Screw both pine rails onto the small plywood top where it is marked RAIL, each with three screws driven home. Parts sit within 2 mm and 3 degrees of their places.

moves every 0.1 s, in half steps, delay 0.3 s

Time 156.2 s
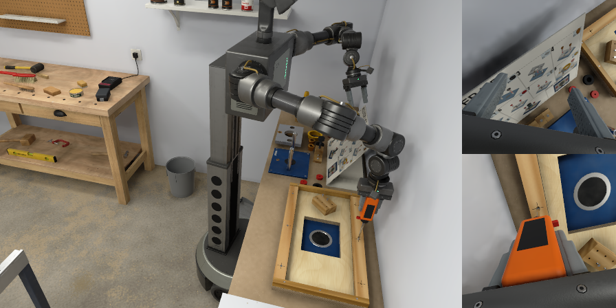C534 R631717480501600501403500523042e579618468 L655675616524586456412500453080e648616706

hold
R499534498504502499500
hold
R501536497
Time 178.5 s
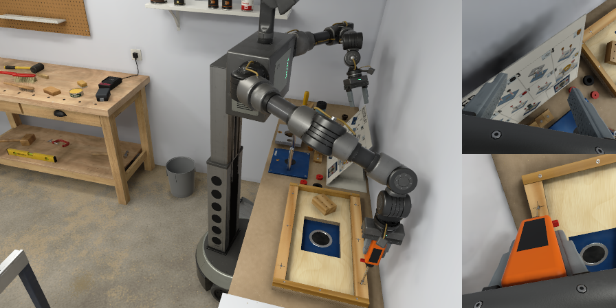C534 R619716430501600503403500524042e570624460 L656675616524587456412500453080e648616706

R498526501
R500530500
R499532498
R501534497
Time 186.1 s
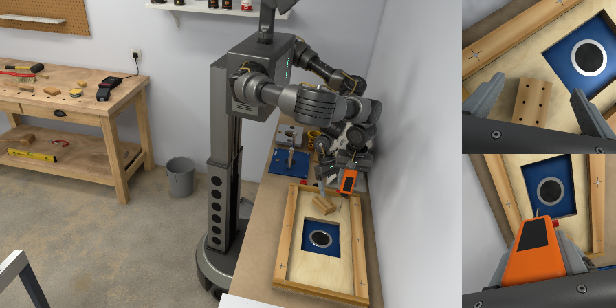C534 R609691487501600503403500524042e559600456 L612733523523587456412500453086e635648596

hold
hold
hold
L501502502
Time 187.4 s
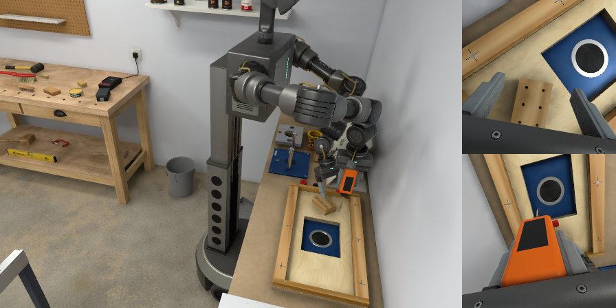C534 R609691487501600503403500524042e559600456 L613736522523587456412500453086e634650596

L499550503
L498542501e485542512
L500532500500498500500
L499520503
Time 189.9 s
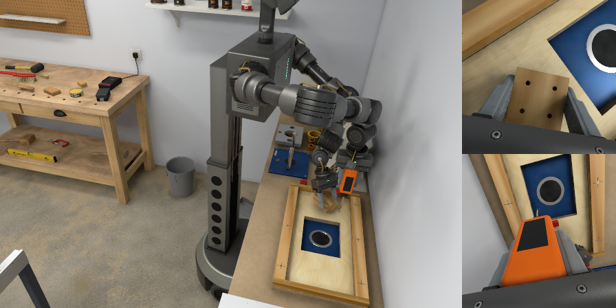C534 R609691487501600503403500524042e559600456 L612750523524587456412500452060e630662599

L531410599
L533412605e563436564
L534414607e560430568
L534414607502502499500e559426575
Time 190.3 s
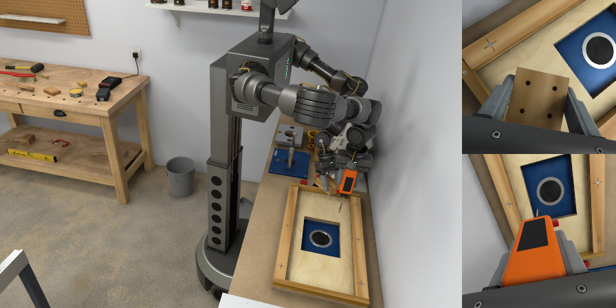C534 R608691487501600504403500524042e559600456 L615731533524587456412500452060e640652605

L533416605502506499500e555414582
L535418604502510499500e550396593
L537418608501514502500e541402621
L538420612501518502500e538422648
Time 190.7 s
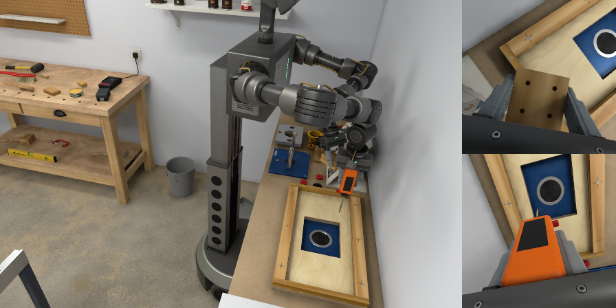C534 R609691487501600503403500524042e559600456 L622714554523587456411500453060e652639619

L539424614501524502500e526446678
L541426613500528500500e506460695
L544436616500532500500e482474717
L546450622500530500500
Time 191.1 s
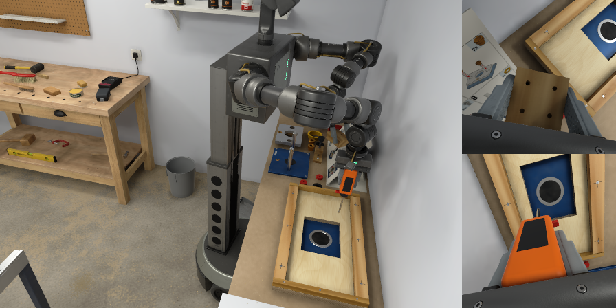C534 R608692487501600504403500524042e558601456 L629698575519587454407500463060e661622642

L546462624500522500500
L548470627
L548480629500492500500
L547486630500478500500
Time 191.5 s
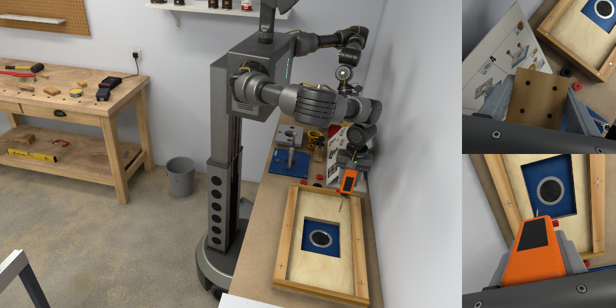C534 R609691487501600503403500524042e559600456 L638687598509587451402500482060e658616682

L546490634501464502500
L544494635503456501500
L545496637502446499500
L545500637502440499500
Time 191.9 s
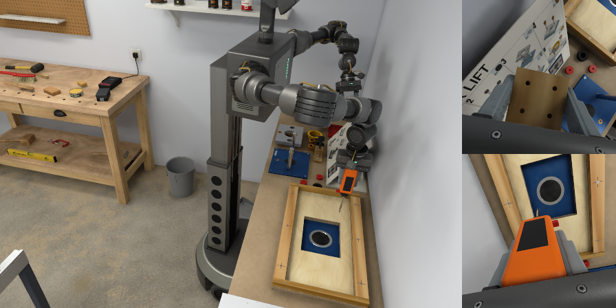C534 R609691487501600503403500524042e559600456 L648683624512587451403500475060e641617716

L544502639500434500500
L542504640500430500500
L539510639502426499500
L537518640502426499500
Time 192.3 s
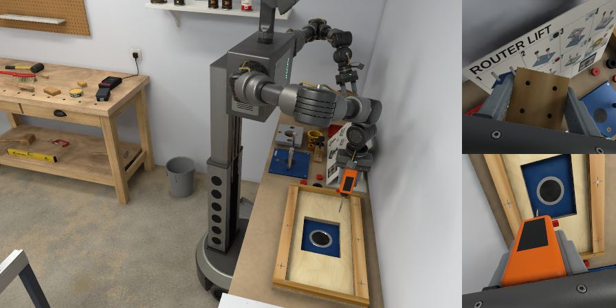C534 R609691487501600503403500524042e559600456 L656682649527587458416500446060e619619736

L534532637502426499500e440512523
L531546633502430499500e453514517
L529560628502436499500e464512513
L526572625502442499500
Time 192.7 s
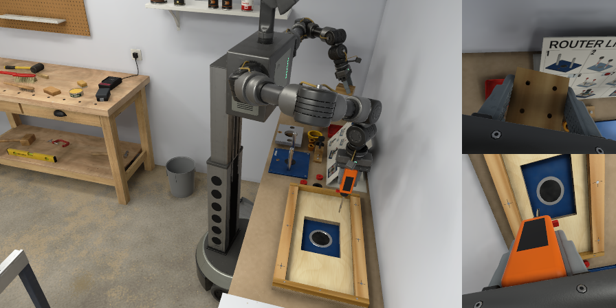C534 R609691487501600503403500524042e559600456 L664684677543587476452500412060e602621745

L521584618500448500500
L518590608500454500500
L516598603502460499500
L515602596502466499500
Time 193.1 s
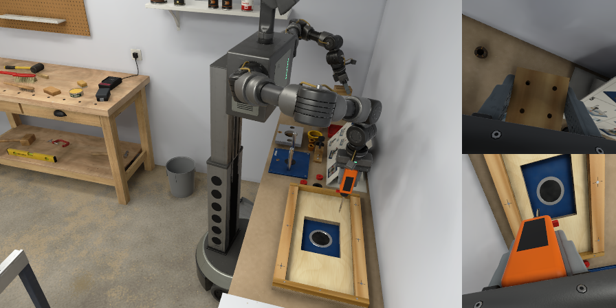C534 R609691487501600503403500524042e559600456 L670696703549587497494500400060e594623748

L514606593502470499500
L515608588500472500500
L513610584500474500500
L512610581502478499500
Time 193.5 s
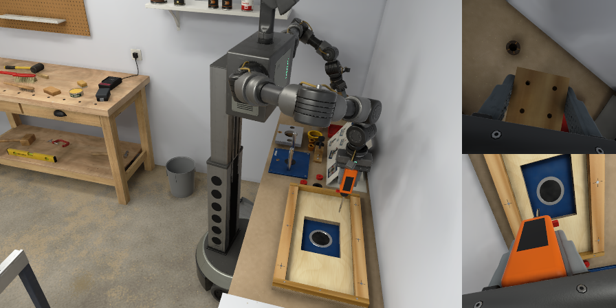C534 R609691487501600503403500524042e559600456 L673717726547587513526500403060e595623747

L510604571502480499500
L508596559502484499500e569550456
L506584534500490500500
L500574513500494500500
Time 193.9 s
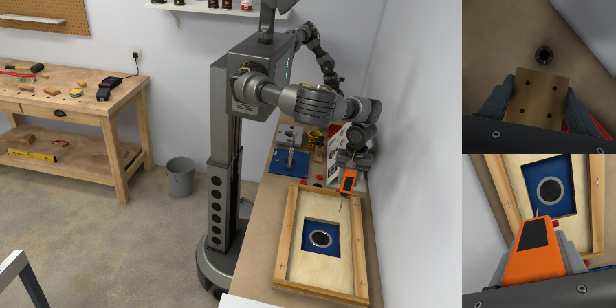C534 R609691487501600503403500524042e559600456 L676739744545587521542501409060e607626742

L502558499
L499544498e515542482
L497530497e507528489
L497520497
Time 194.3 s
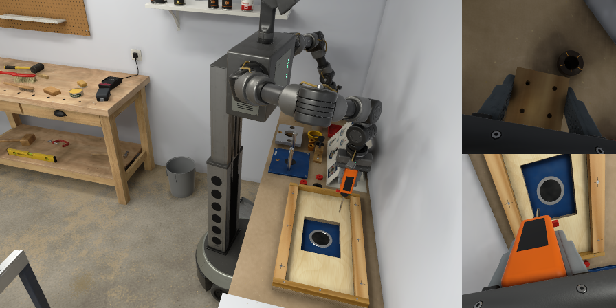C534 R609691487501600503403500524042e559600456 L677755751543587524548501412060e619636735

L499508498
hold
hold
hold
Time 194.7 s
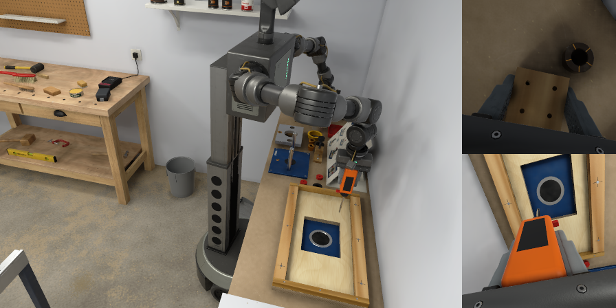C534 R609691487501600503403500524042e559600456 L677761750543587524548501412060e621642732

hold
L500500500500500500520
hold
hold
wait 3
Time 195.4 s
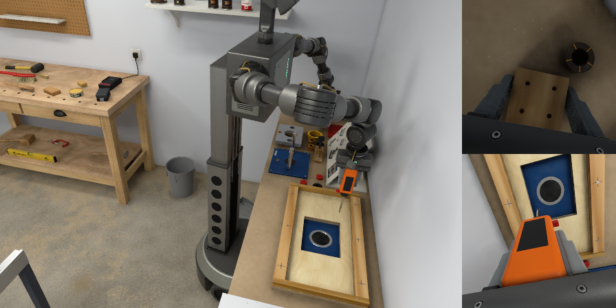C534 R609691487501600503403500524042e559600456 L677761750543587524548501412072e621643731

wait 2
R495484491496500495500 L498474501
R488466483492500490500 L498448501
R480448473491500486500 L497424497499502498500
R474442469490500484500 L494414489499504498500
R479448471490500484500 L490398478499508498500
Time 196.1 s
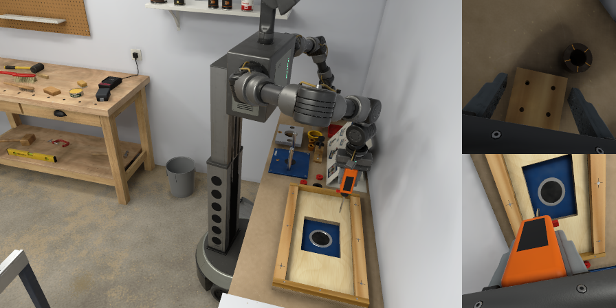C534 R608690486503600502403503524042e558600456 L677758750543587525548501413080e621642732

R486460479492500488500 L488390466499512498500
R493478487 L486386456499514498500
R499490496497500499500 L487386452499516496500
L486388448497518497500
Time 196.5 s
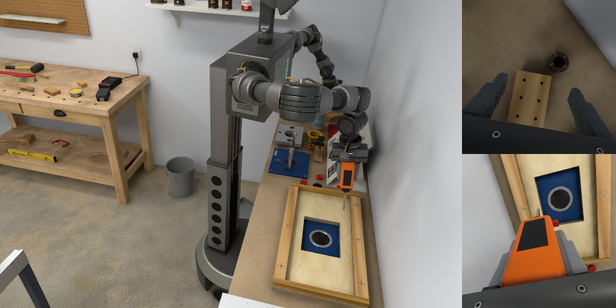C534 R604680481514599495404514524042e547595452 L676740747545586523545500411080e611630740

L482388445497518497500
R498498501 L476398432499522496500e434478517
L470410417498528494500e445484513
L467434403498532494500e460486508
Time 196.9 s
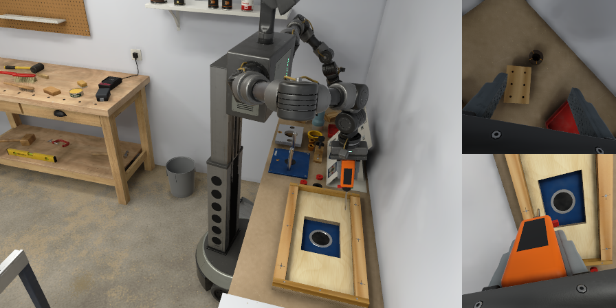C534 R604678480515599493404516523042e545594452 L673717737549586516534498406080e595619747

L467458401498532494500e478488504
L473480412498528494500e488498502
L479494435499522496500
L489500464
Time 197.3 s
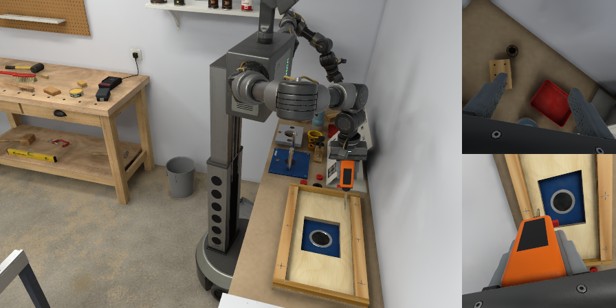C534 R604678480515599493404516523042e545594452 L666701721555584506516497401080e584614750

L495500487498506501500
L499500498498502501500
hold
hold
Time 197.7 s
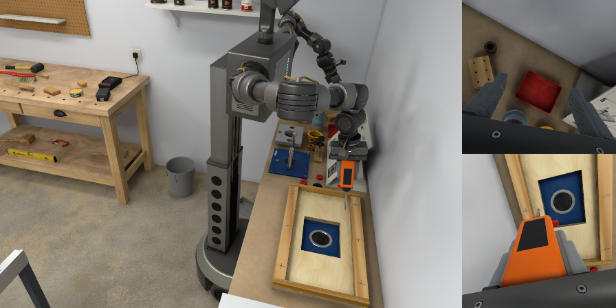C534 R604678480515599494404516523042e545594452 L663699709557582499504496400080e582614750

B498500503
B491500511
B480500523
R496494506 L494500506 B468499536
L487498511 B458498547
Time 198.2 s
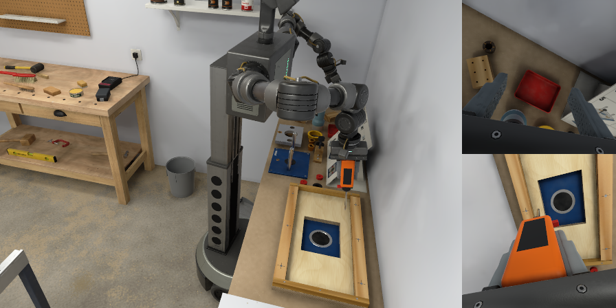C534 R604678480515599494404516523042e545594452 L663699709557582498503496400080e582614750

R490490509 B449498558
R493492506500498498500 B443497565
L496498499 B437496573
B433495579
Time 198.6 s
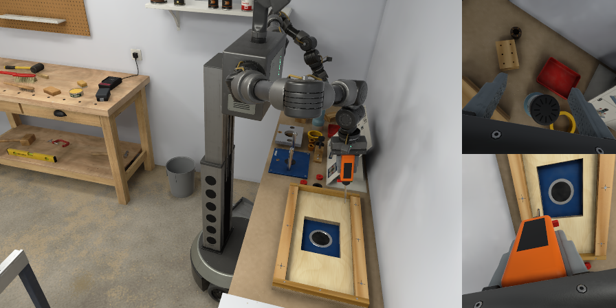C534 R606679492515599495402515514042e549594459 L642699726556583504513496401080e556614759

B431495580
B430495580
R496498500 L496498500 B431495579
B435495576
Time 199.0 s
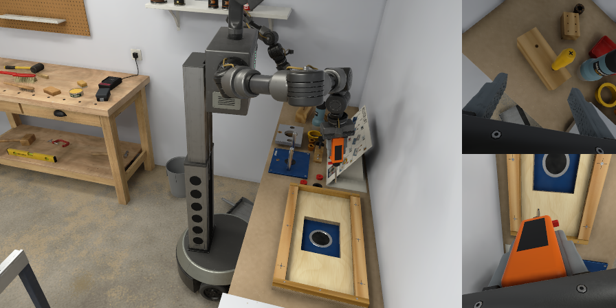C534 R603678519516599499402516493042e554594474 L590699756554583515533496406080e500614770

B441496570
B447497562
R505500495 L507498496 B456497550
B465498541
